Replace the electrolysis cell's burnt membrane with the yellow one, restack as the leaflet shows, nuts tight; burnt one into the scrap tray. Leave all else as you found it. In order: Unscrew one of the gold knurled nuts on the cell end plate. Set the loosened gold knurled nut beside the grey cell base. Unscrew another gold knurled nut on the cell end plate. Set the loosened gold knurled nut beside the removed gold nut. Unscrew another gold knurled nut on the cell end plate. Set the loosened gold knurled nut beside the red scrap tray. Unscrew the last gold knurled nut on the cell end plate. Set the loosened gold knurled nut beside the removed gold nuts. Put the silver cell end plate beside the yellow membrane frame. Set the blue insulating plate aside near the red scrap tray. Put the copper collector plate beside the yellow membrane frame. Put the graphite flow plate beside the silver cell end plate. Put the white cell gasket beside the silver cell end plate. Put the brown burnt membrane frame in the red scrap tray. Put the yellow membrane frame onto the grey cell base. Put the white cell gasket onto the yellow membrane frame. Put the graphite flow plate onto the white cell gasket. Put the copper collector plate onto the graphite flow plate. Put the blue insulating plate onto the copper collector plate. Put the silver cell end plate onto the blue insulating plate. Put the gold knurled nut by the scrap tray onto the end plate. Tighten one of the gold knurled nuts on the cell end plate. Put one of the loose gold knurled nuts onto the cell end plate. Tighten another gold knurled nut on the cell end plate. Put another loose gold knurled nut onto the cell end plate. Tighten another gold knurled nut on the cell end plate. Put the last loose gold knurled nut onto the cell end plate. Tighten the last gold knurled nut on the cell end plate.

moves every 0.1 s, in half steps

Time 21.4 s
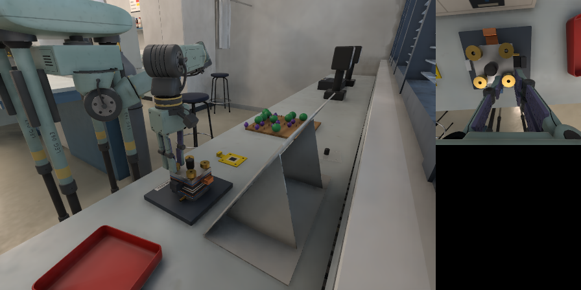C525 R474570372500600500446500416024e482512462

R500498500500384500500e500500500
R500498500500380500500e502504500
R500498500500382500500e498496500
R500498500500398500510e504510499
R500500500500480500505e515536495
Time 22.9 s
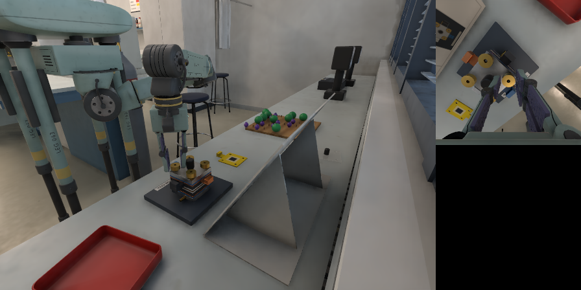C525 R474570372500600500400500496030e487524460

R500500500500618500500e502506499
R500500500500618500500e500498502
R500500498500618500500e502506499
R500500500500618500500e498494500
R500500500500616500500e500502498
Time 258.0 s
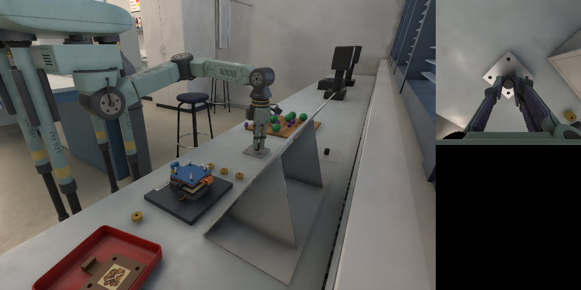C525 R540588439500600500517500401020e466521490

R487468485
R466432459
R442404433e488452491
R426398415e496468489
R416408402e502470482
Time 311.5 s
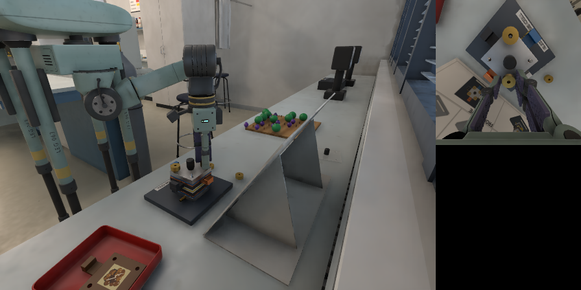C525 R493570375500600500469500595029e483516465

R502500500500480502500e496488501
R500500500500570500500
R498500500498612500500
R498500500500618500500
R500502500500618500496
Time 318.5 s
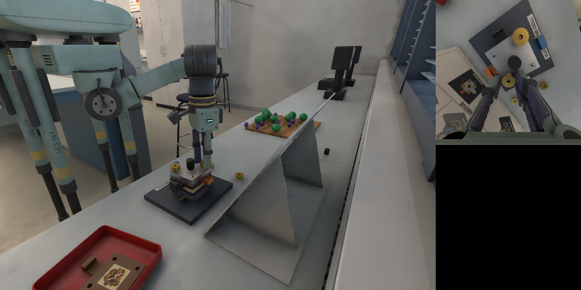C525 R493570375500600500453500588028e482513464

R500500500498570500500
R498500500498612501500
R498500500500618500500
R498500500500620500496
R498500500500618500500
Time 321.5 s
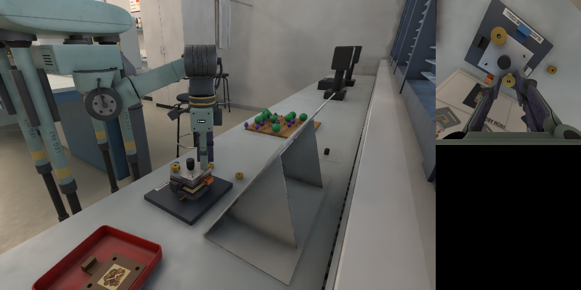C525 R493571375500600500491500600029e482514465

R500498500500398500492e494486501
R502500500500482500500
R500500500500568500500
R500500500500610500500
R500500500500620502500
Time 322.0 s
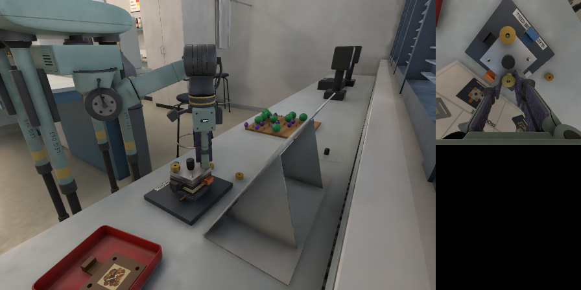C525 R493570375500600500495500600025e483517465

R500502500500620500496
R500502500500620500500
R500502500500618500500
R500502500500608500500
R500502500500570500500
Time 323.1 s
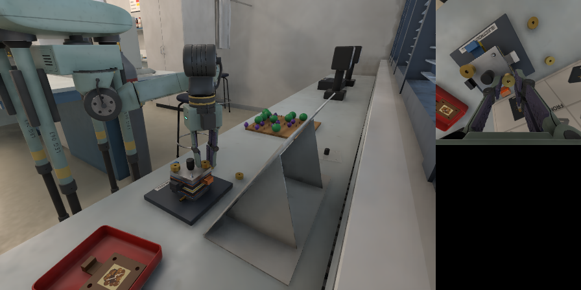C525 R493570375500600500591500542025e487529463

R500500500500406500500
R500500500500386500500e488460507
R500500500500384500500
R500498500498380500500
R500498500498382500500
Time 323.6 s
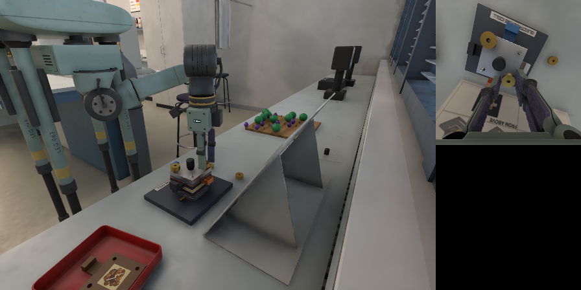C525 R493570375500600500513500599029e484519464

R500500500500382500500
R500500500500398500492
R500500500500482500500
R500500500500570502500
R500500500500610502500e515538499
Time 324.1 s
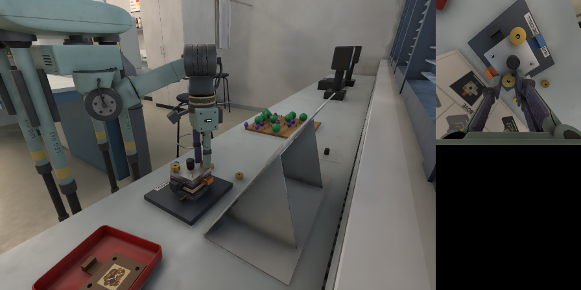C525 R493570375500600500475500597025e483516465

R500500500498616500500
R500500500498616500496
R500500500500620500500
R500500500500618500500
R500500500500604500510
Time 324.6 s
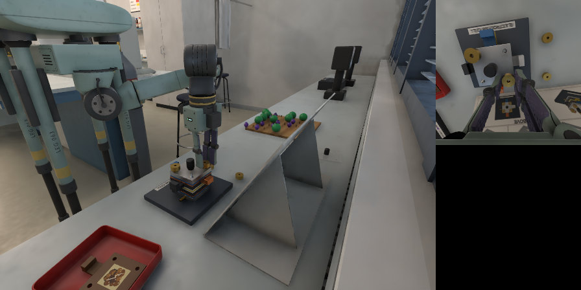C525 R493570375500600500576500565024e486527463

R500500500500518500505
R500500500500430500500
R498500500500390500500
R500500500500380500500e486458507
R500500500500382500500
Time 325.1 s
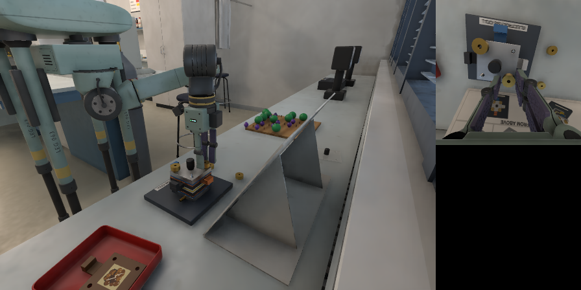C525 R493570375500600500535500594029e485522464

R500498500500380500500
R500500500500382500500
R502500500500398500492
R500500500498480500500
R500500500498568500500
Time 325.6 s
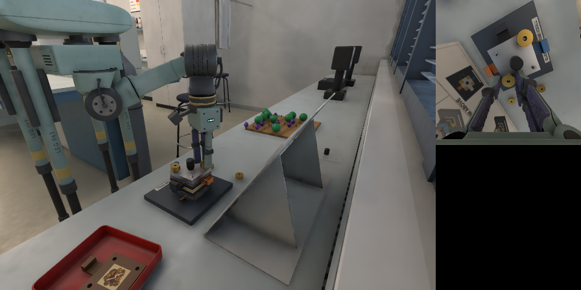C525 R493570375500600500456500590026e482514465

R500500500500612500500
R500500500500620500500
R500500500500618500496e512532494
R500500500500618500500
R500500500500616500500
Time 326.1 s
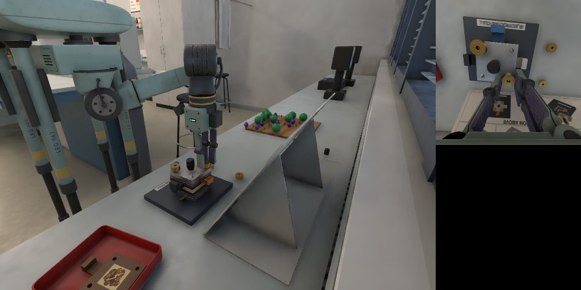C525 R493570375500600500559500581024e485524464

R500500500500602500510
R500500500500518500505
R500500500500430500500
R498500500500390500500
R500500500500382500500
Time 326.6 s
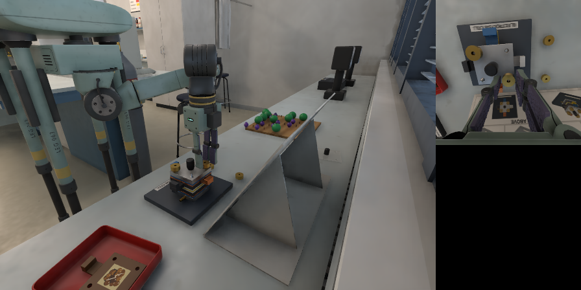C525 R493570375500600500554500584029e485524464

R500500500500382500500
R500500500500382500500
R500500500500380500500
R500498500498398500488e485462505
R500500500498484500500
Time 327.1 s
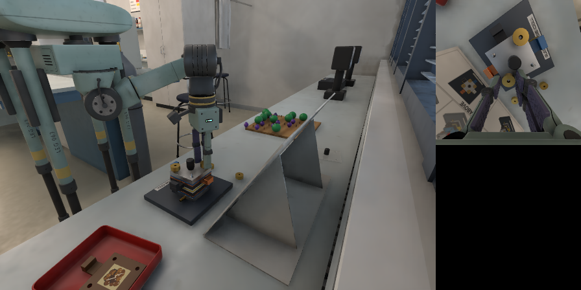C525 R493570375500600500453500588029e482514465

R500500500500570502500
R500502500500610502500
R500502500500618500500
R500502500500618498500
R500502500500618500490
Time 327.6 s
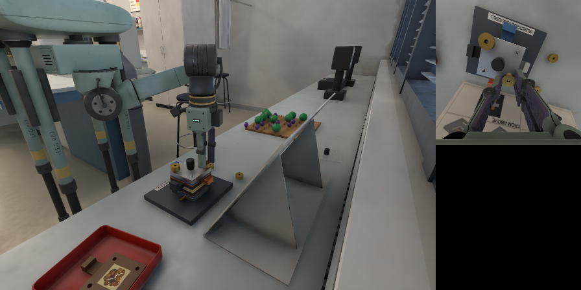C525 R493570375500600500540500592024e485523464

R500502500500618500500e510532494
R500502500500610500500
R500502500500570500500
hold
R500502500500504500500
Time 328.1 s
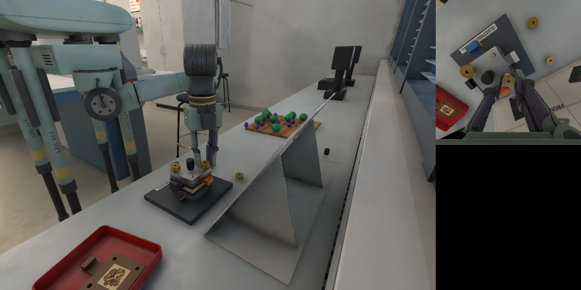C525 R493570375500600500592500540024e487529463

hold
hold
hold
R500502500500450500510e493476504
R500502500500400500506e481436510
R500500500500384500500e477428509
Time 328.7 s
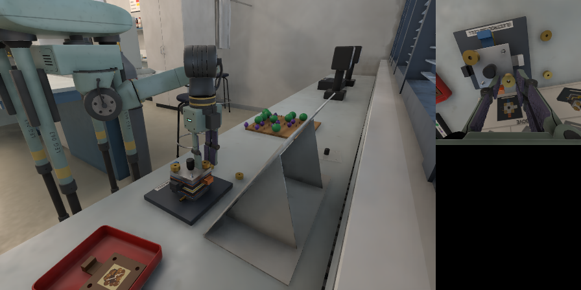C525 R493571375500600500564500577030e485523464

R500496500500382500500e486460505
R500498500500382500500
R502500499500382500500
R500500500500382500500
R500498500498400500487e491482504
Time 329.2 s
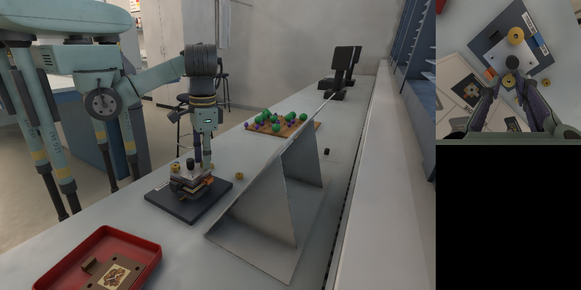C525 R493570375500600500460500592030e481512464

R500500500498480500500
R500500500500568500500
R500500500500610500500
R500500500500618500500
R500500500500618500500
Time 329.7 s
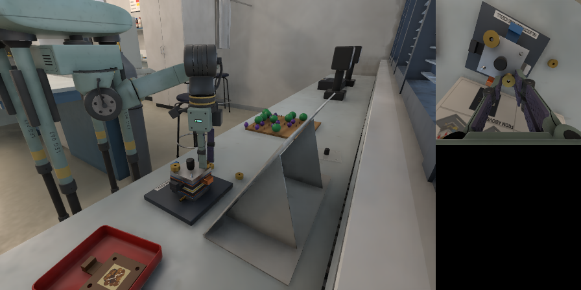C525 R493570375500600500530500596024e484520464

R500500500500620500500
R500500500500618500490
R500500500500610500500
R500500500500494500500
R500500500500450500500
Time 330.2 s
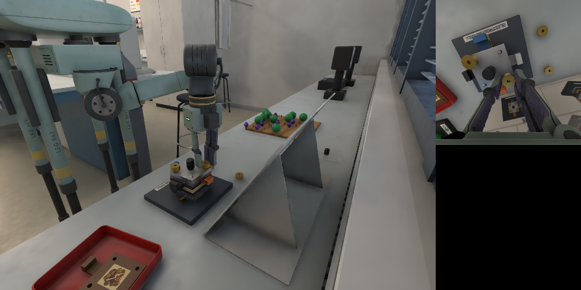C525 R493570375500600500574500567024e486527463

hold
hold
hold
R500500500500524500500
R500500500500546500500
R500500500500534500500
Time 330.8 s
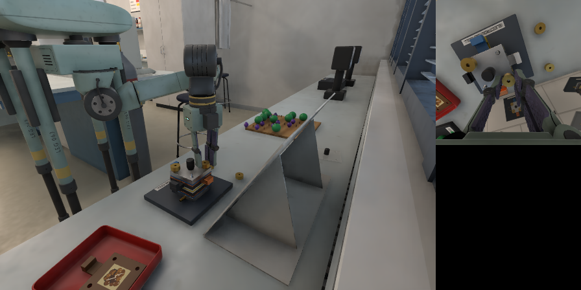C525 R493570375500600500585500552024e486528463

R500500500500514500500
hold
hold
R500500502500502500510
R500500502500502500507
hold
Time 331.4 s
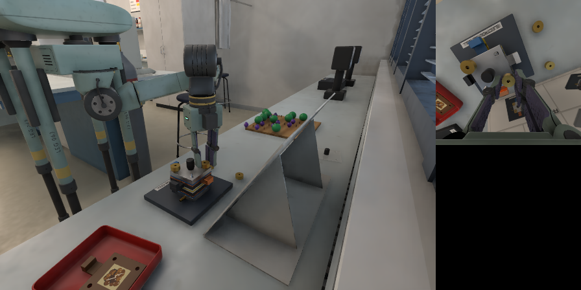C525 R493570375500600500586500550027e486528463

hold
R497492497e496480499
R497478497e489456502
R500464500500496500500e487450503
R503460505500486500500
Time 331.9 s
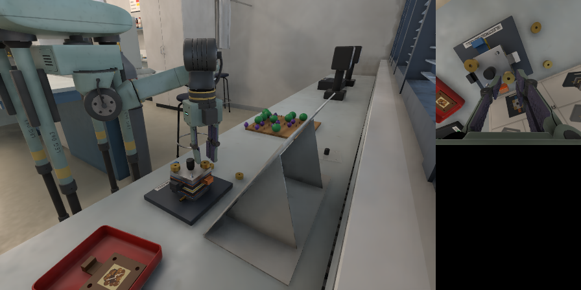C525 R493566375500600500586500551031e485521464

R514468509500462500500
R525486516500430500500
R532498522500406500500
R537500525500398500500
R539500528500392500503e475464519
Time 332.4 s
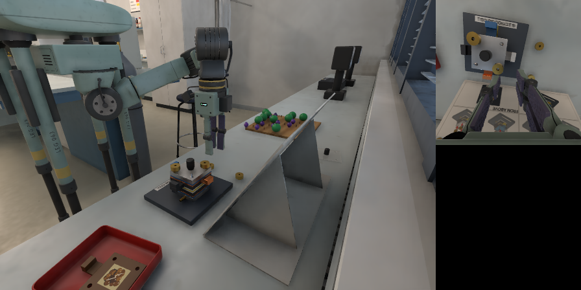C525 R500562380499600500534500594031e481514467

R537500525500392500500e478466515
R537500525500392500500e485482513
R539500526500390500500e495506513
R539504528500390500500e497512514
R539510528500390498500e493498511
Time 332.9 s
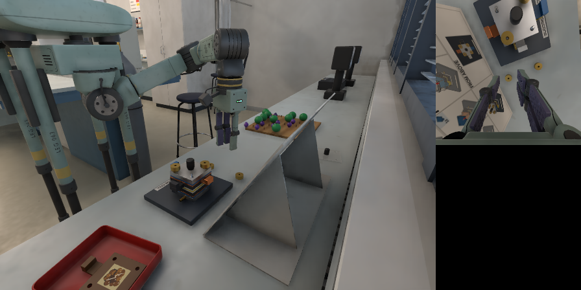C525 R510562387499600499437500578034e477511471

R537530525500394498500e495504511
R533558524500400500503e499514512
R528582519500420500500
R518590512500450500500
R507576504500476498500
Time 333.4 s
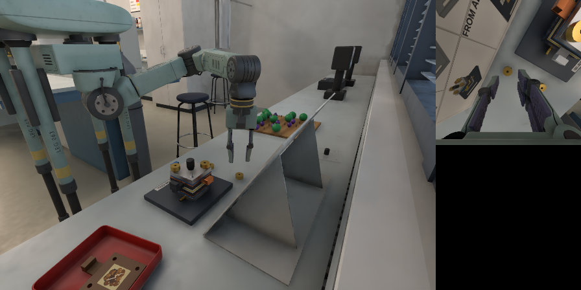C525 R518579393499600500400499509037e477515474

R502550500
R500526500
R500512500500500500500
hold
hold
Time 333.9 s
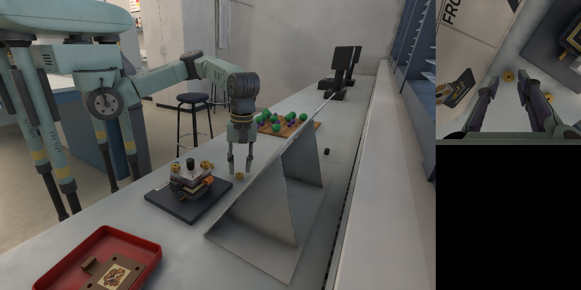C525 R519587393500600500400500504037e478518474

hold
R500510500
R500520500
R498526500
R500524500
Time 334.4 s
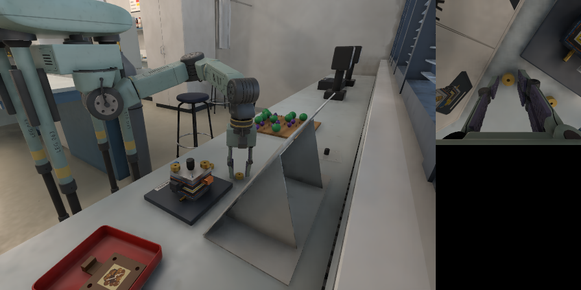C525 R519591393500600500400500505037e479520474

R500514500
hold
hold
R500500500500500500481
hold
hold
